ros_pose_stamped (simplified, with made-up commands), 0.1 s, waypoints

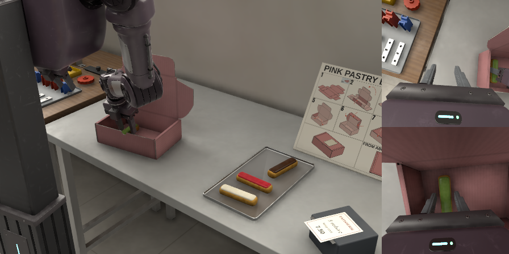R 436 79 31, 25 -2 -97, -5 -100 1, 44. L 418 316 163, 49 1 -87, 0 -100 -1, 46. Base. Camera -761 -818 836, 77 41 -48, 46 -89 -2
right_pose: {position: {x: 0.4363, y: 0.0785, z: 0.0306}, orientation: {x: 0.992, y: -0.022, z: 0.127, w: 0.006}}
right_gripper: {position: 0.0441}
left_pose: {position: {x: 0.4179, y: 0.3160, z: 0.1633}, orientation: {x: -0.968, y: 0.001, z: -0.252, w: 0.003}}
left_gripper: {position: 0.0462}
base: {forward: 0.0000, left: 0.0000, turn_left: 0.000}

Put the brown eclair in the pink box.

right_pose: {position: {x: 0.4366, y: 0.0562, z: 0.0906}, orientation: {x: 0.992, y: -0.017, z: 0.128, w: 0.006}}
right_gripper: {position: 0.0471}
left_pose: {position: {x: 0.4179, y: 0.3152, z: 0.1637}, orientation: {x: -0.968, y: 0.001, z: -0.252, w: 0.004}}
base: {forward: 0.0000, left: 0.0000, turn_left: -0.001}
